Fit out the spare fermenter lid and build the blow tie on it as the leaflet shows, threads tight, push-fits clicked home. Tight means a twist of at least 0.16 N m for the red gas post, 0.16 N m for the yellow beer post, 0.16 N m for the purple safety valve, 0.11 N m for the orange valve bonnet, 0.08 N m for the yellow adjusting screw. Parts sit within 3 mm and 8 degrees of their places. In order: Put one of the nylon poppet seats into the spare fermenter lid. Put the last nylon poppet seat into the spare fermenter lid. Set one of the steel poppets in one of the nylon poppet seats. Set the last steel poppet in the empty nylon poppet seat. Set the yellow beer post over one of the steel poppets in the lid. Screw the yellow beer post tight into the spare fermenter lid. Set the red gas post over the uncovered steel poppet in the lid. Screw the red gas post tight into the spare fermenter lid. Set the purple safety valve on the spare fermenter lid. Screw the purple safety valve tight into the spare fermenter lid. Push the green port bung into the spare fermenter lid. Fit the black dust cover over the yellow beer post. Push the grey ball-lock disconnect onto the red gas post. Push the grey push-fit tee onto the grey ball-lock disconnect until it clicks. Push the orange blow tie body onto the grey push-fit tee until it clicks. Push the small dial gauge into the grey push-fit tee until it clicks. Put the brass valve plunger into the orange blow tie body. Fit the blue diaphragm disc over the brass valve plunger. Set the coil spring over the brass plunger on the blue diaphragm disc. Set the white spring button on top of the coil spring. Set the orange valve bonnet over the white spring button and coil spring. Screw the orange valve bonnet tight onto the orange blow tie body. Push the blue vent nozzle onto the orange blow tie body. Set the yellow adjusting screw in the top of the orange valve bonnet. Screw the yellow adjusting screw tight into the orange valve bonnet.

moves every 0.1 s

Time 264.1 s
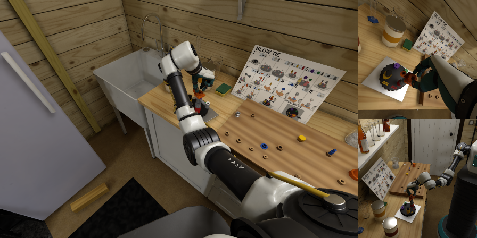C548 R527612397500600500582500557015t515532625i524562626m507562626r490540566l479539559e519601313 E479548

Rt500505499i499496499m500496499r500500499
Rt500502500i500499500m500500499r499500500
Rm500501500r499500500
Rr500500501
Rt500499500i500501500r501500500
R499499498t500505500i500494500m500495500
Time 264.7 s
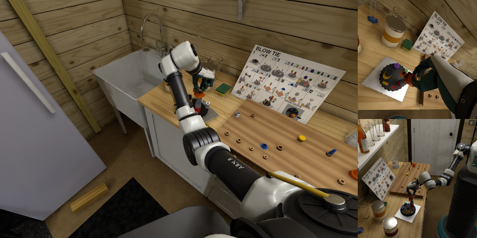C548 R527612397500600500582500557011t515534625i523560626m507560625r490540566l478539559e519601313 E479548

R499501498
R499502498t500505500i500493500m500494500
R499501499t500505500i500495499m500495500
R499501499i500497499m500497500
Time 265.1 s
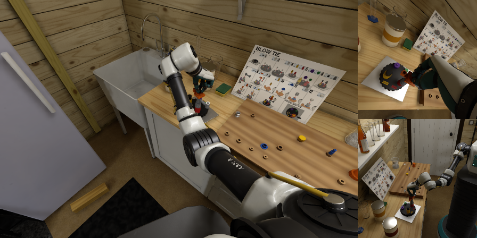C548 R527614397500600500582500557000t515540625i524552626m507554626r490540566l479539559e519601313 E479548

R499502499t500506498i499495499m499497499r500500499
R500504498t501513495i498493498m499494497r500500497l500500498
R500506498t502520492i497489496m499490495l501500497
R500510498t503520491i497490495r500500497
